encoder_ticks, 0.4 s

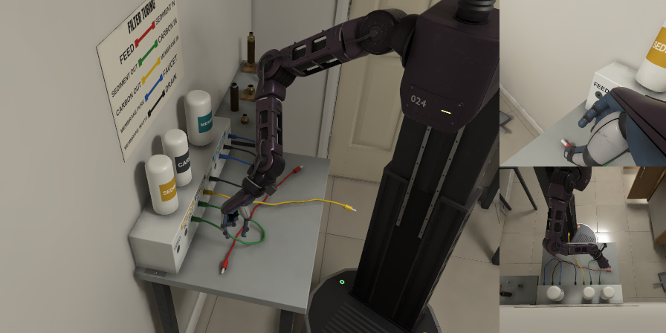R joints 15 60 -60 99 -8 -42 131, 442 -289 944, 33 35 -88, 74 -67 1, 17, tips 13 19 105, 12 60 106, 5 36 62, -8 34 55, -18 33 49. Torso joints 898. Base. Camera 984 239 1851, -56 -49 -67, -66 75 0
2216,2731,1370,3176,1952,1574,3538,17,13,19,105,12,60,106,5,36,62,-8,34,55,-18,33,49,898,0,0,2048

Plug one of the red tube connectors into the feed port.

2143,2747,1461,3207,1948,1437,3693,17,13,18,105,13,60,106,5,36,62,-8,34,55,-18,33,49,898,0,0,2048
